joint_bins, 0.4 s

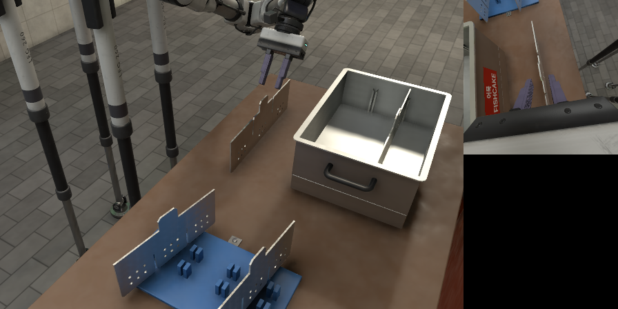R joints -69 58 77 139 80 93 35, 523 -112 150, -15 -58 -80, -97 25 0, 32. Torso joints 630. Base. Camera 662 -1046 688, -19 75 -63, 97 25 1

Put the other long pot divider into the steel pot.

129 123 139 129 139 125 130 74 128 128 128 128
